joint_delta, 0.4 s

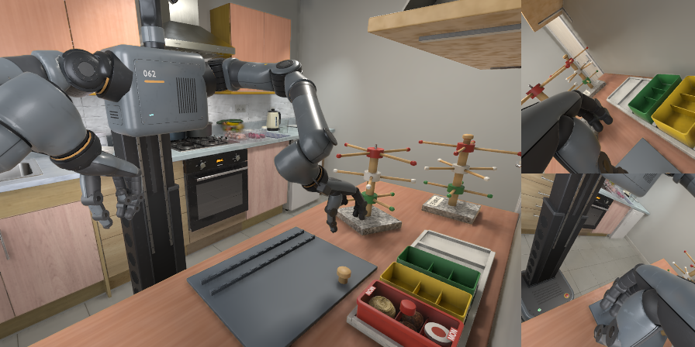R joints 11 83 -22 102 -62 86 79, 387 -299 258, 0 0 -100, -41 91 0, 22, tips 17 28 123, 25 67 125, 6 66 125, -13 40 66. L joints 86 26 -103 61 -121 89 -53, 645 141 164, 14 20 -97, -38 -89 -24, 66, tips 17 -5 123, 27 -88 125, 6 -88 125, -13 -40 67. Torso joints 832. Base. Camera 873 -457 474, -62 72 -30, 76 65 0

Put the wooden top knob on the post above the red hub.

R500500500501500500501499t500499501i500501501m500499500r500500499 L417429529341512347355499t500501500i500500500m500499500r500500500 B500500500
